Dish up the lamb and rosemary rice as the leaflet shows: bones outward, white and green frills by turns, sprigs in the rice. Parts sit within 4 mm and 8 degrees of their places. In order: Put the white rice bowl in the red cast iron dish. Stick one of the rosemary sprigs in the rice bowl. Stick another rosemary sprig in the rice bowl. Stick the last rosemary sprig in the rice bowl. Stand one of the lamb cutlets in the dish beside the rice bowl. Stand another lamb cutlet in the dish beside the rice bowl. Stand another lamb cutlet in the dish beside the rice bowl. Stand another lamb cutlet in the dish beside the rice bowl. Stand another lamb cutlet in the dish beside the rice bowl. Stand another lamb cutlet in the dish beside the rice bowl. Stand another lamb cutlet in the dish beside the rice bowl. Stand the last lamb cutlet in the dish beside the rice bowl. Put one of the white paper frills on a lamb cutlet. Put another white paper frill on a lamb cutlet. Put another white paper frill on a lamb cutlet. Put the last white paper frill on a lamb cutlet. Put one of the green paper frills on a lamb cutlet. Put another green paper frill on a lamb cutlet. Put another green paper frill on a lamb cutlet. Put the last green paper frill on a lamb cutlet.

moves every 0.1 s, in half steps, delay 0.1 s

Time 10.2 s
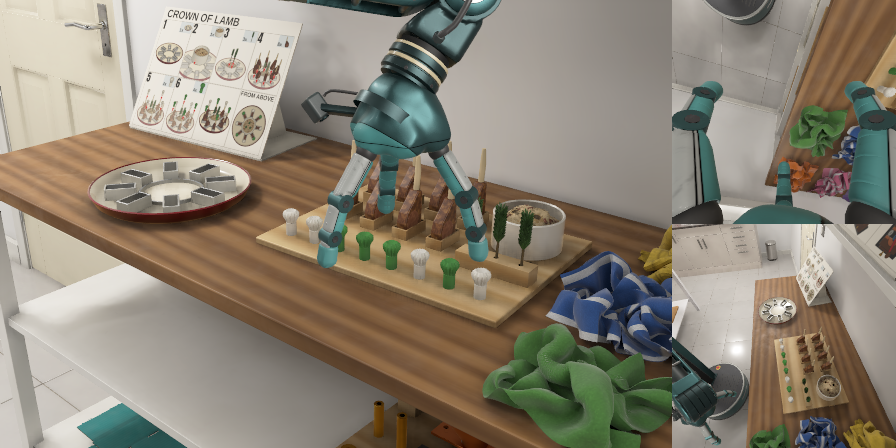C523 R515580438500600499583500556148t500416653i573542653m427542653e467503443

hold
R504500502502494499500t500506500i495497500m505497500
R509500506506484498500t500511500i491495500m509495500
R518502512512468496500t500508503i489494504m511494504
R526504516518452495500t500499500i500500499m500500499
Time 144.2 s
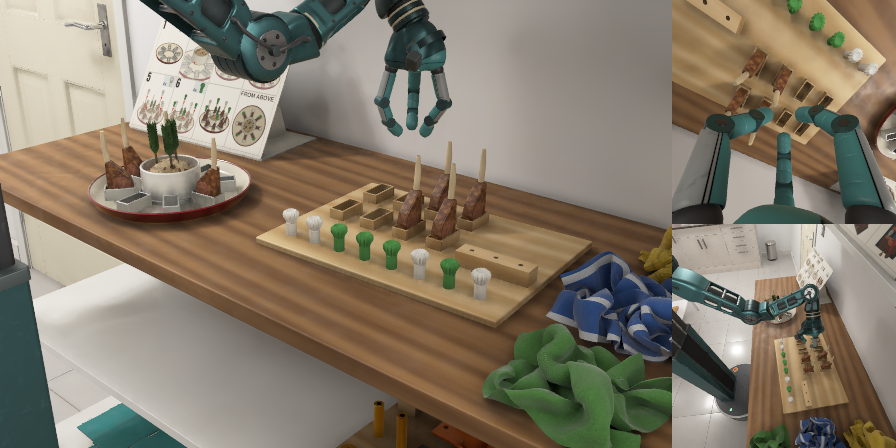C523 R531589558499600499421499561032t500476653i521512653m479512653e472550525

R502526499
R498510501
hold
hold
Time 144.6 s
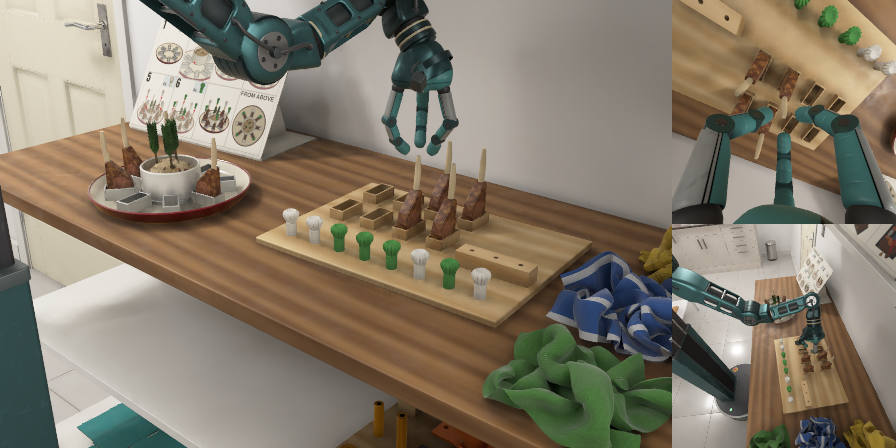C523 R533595558500600500423500563032t500476653i521512653m479512653e472550524

R500518500t500503500i497498500m503498500
R499538498t500505500i495497500m505497500
R499546498t500505500
R500538500501500497500t500505500i495497500m505497500
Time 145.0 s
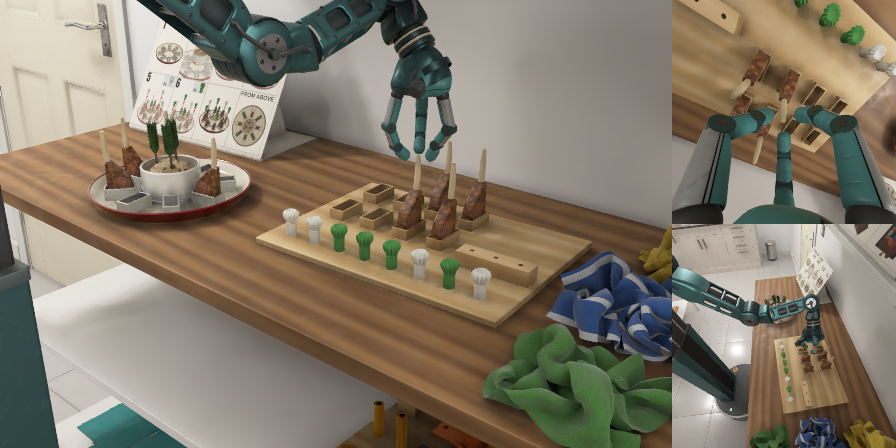C523 R533599557500600500422500563027t500479653i519511653m481511653e471551524

R500524500t500505500i495497500m505497500
Rt500505500i495497500m505497500
Rt500505500i495497500m505497500
Rt500505500i495497500m505497500
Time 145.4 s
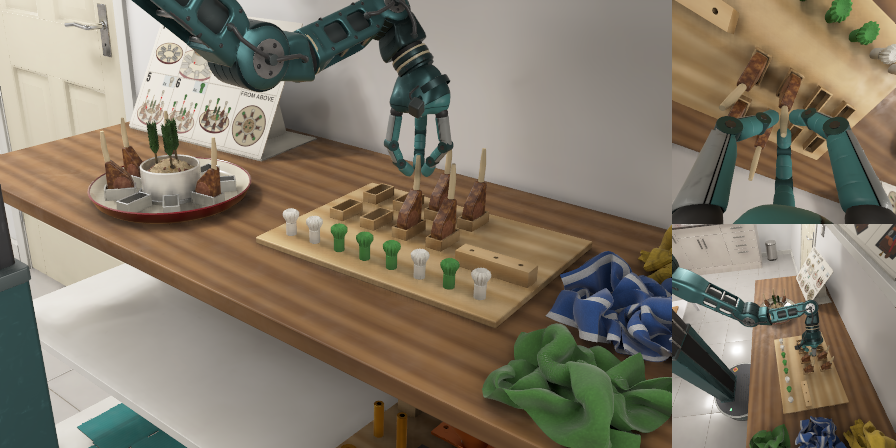C523 R533604557501600500422501563014t500485653i513508653m487508653e470552523

Rt500505500i495497500m505497500
Rt500501499m501499499
Rt500508495i489494493m511494493
Rt500516491i480488485m521488485
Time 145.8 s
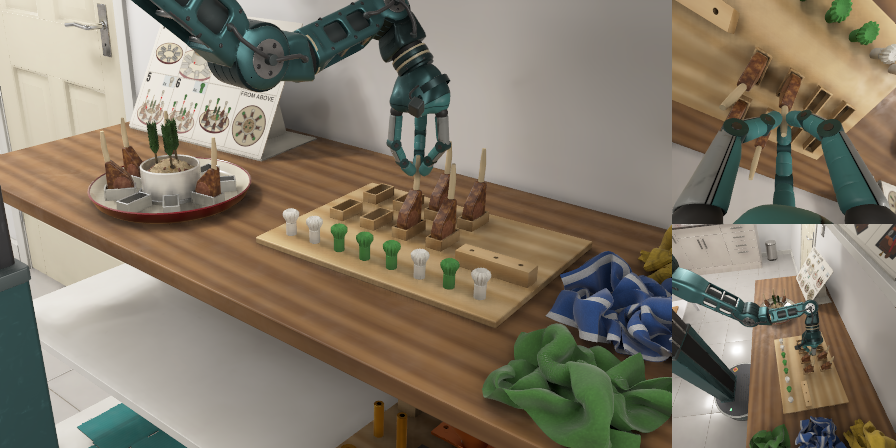C523 R533604557501600500422501563007t500488653i510506654m490506654e470552523

Rt500519489i477487482m524486483
Rt500515492i482489487m519489487
R500496500
R500480500
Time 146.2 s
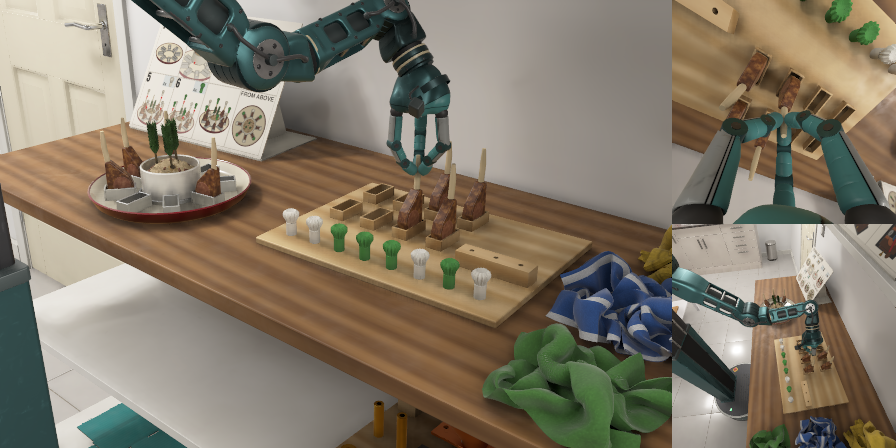C523 R533604557501600500422501563004t500490652i508505652m491505652e470552523

R498464501
R488452509504502499500
R473450519509506496500
R448464537521514494500
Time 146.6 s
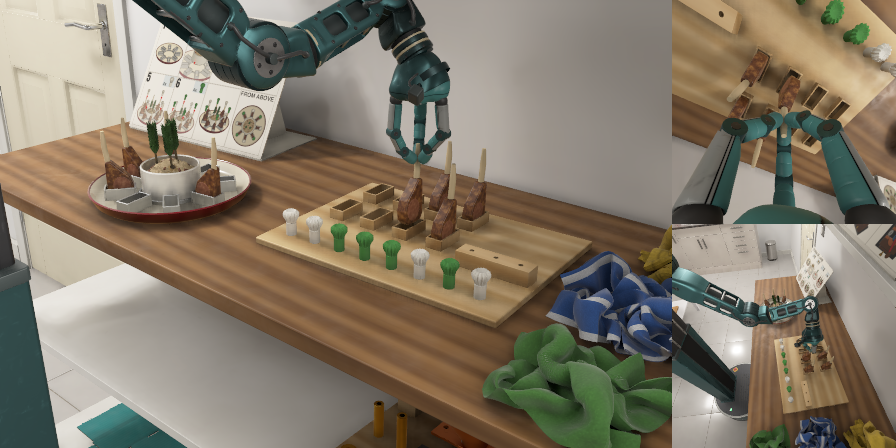C523 R532598558501600501423500563004t500490652i508505652m491505652e470552524

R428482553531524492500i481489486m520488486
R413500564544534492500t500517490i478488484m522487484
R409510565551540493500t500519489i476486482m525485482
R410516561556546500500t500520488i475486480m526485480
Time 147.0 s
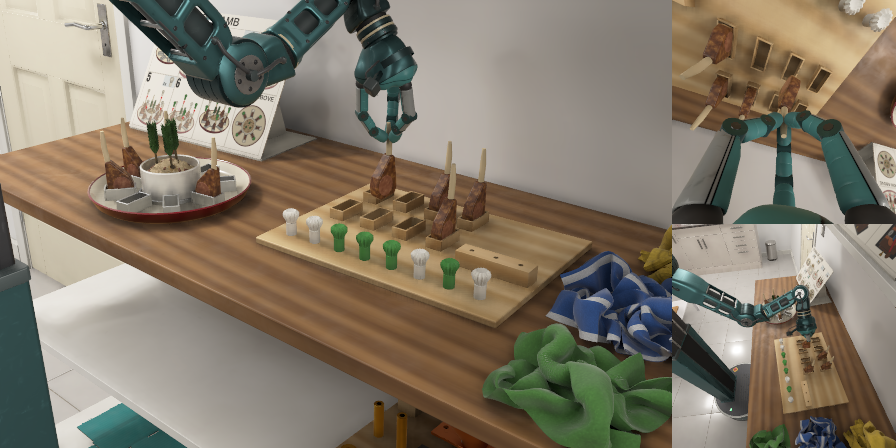C523 R519593568509597521433490574004t500490652i508505652m491505652e461559522

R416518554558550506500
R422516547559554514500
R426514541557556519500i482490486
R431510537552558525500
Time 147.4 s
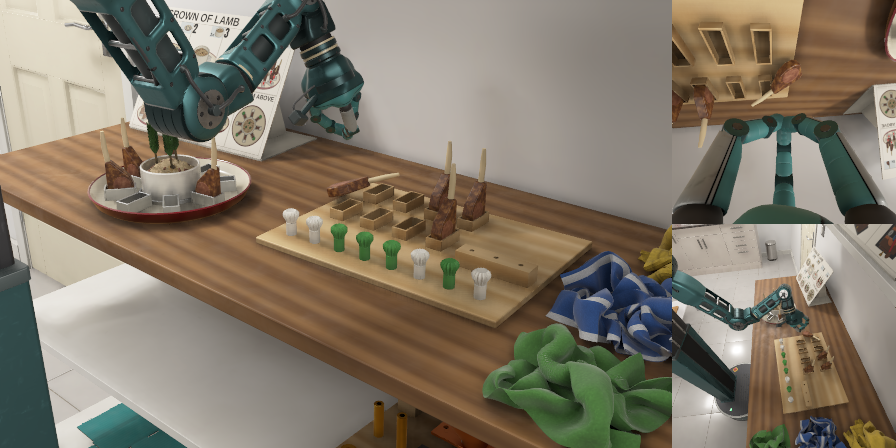C523 R502596581521582553461457582000t500492651i502501648m493504652e449568515

R435508532548556531500t500499502i505503505m501500501
R458502518530536523500t500502501i502501504m503498501
Rt500503501
R501500502501502504500t500504499m504498498
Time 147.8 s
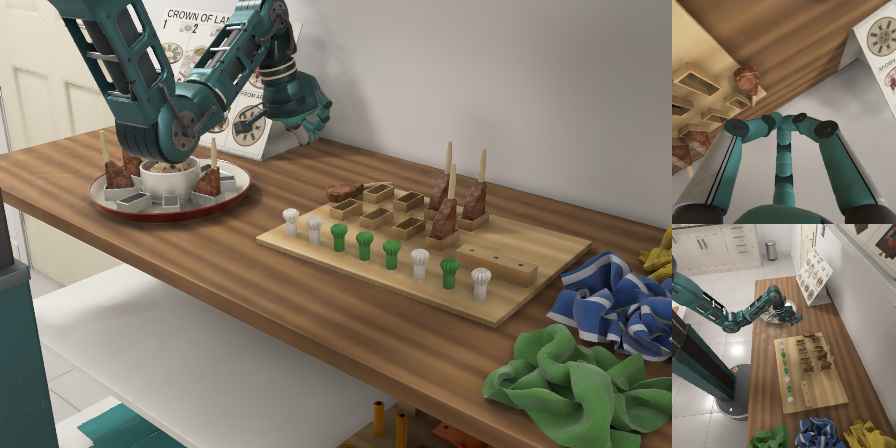C523 R489597587530567568499429571001t500490653i505503651m491505653e441573509

Rt500511495i490494494m513492492
Rt500506497i495497498m508496496
hold
hold
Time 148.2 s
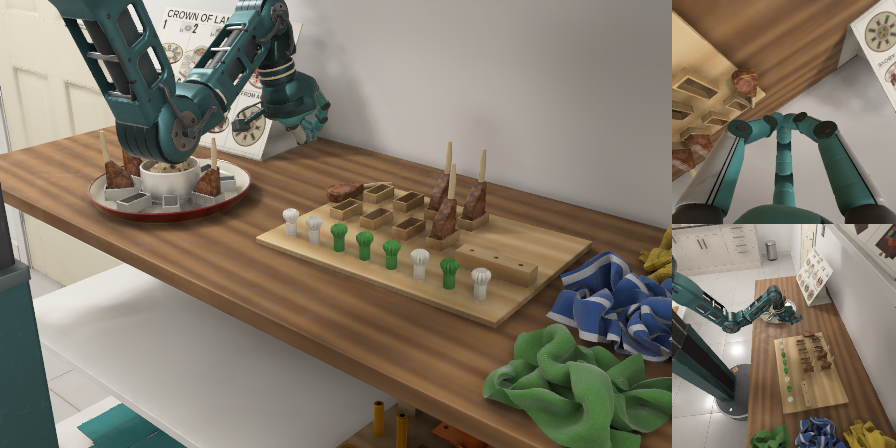C523 R489597588530567568501429570000t500492653i505503652m493504653e441573509

R501502502501506502500t500499499i501501499m501500498
R506506504505516507500t500482500i517510501m485509500
R512510508507532512500t500468500i527515500m471517499
R517512511509546518500t500467499i532518500m469518499
